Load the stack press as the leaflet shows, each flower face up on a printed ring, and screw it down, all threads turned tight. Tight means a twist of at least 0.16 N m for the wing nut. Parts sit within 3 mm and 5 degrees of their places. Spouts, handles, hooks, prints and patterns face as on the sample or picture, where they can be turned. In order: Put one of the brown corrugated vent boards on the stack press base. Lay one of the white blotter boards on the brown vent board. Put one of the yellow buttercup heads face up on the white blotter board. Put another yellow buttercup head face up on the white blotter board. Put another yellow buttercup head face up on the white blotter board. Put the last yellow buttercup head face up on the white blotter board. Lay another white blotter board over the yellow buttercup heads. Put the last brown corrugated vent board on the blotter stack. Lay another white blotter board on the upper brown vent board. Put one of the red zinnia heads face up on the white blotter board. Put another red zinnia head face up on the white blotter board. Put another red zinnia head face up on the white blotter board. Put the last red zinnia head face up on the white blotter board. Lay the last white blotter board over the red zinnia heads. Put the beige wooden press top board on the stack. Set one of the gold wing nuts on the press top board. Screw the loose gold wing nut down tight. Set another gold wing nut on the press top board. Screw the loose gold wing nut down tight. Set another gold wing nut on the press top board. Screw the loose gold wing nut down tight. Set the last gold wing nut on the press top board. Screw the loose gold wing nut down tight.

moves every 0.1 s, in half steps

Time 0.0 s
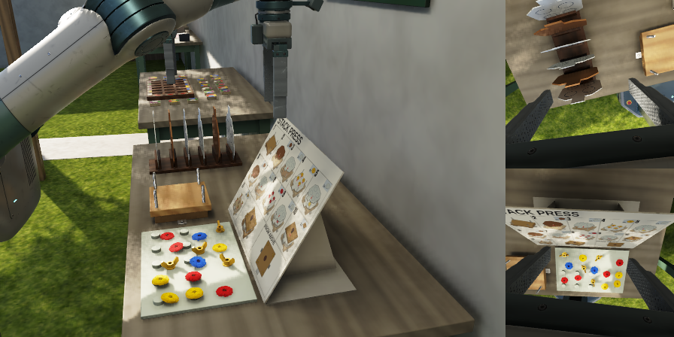C522 R508564492500600500511500401128e453511428 L434572618500600500511500401128e359534643

R498498497 L498498497
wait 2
Re505500504 Le503496501
R496500498
Re507492500 Le502492503
Re506490498 Le501492504
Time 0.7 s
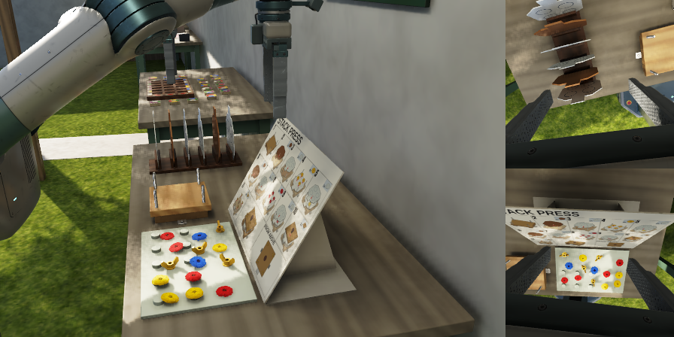C522 R508564492500600500511500401128e454511427 L434572618500600500511500401128e358533643

Re508486497 Le501488504
Re508488497 L496500498e501488504
Re509486499 Le501488504
Re509484496 Le502486506
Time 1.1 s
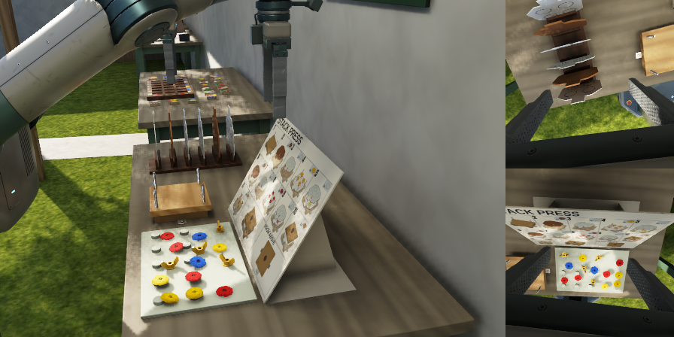C522 R507564492500600500511500401128e454507426 L434572618500600500511500401128e358531644

Re511480495 Le500484507
Re511478495 Le500480507
R498500497e512478497 Le500480507
Re512476497 Le500478507
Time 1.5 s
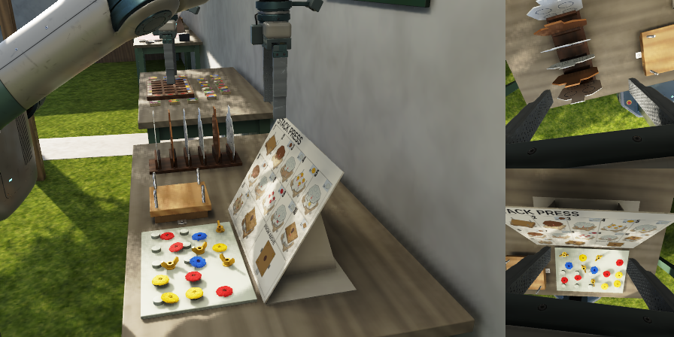C522 R507564492500600500511500401128e456503424 L434572618500600500511500401128e357528646

Re512476497 Le500476507
Re512474497 L499500498e500476507
Re512474497 Le499476506
Re512474497 Le499474506
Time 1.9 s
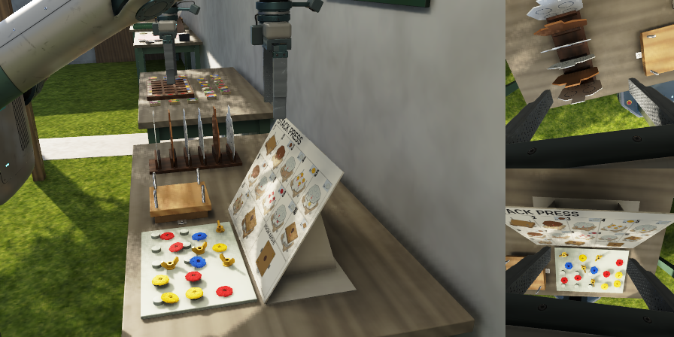C522 R508565492500600500511500401128e458498422 L435573618500600500511500401128e357525647

Re513476498 Le499474506
Re513476498 Le499474506
Re514476500 Le501472504
Re514474500 Le501470504
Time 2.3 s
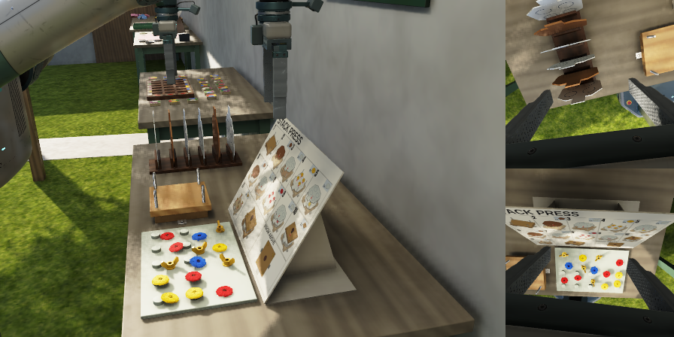C522 R508564492500600500511500401128e460493421 L435573618500600500511500401128e356520648

Re513474501 Le501468504
Re513474501 Le499468503
Re513476501 L498496497e499466503
Re513476501 Le501466502
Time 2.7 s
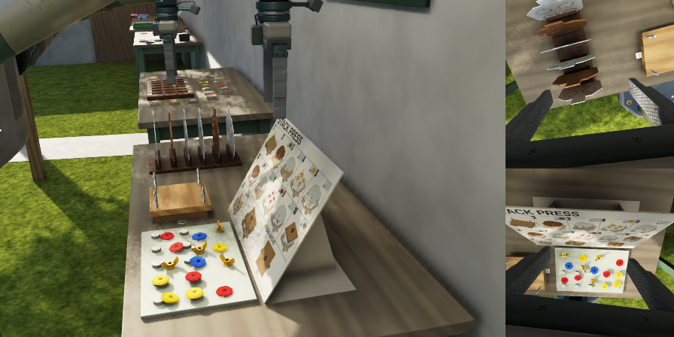C522 R508564492500600500511500401128e461487420 L435573618500600500511500401128e356515649

Re512476504 Le501466502
Re512476504 Le501466502
Re512476504 Le501462502
Re512476504 Le501460502
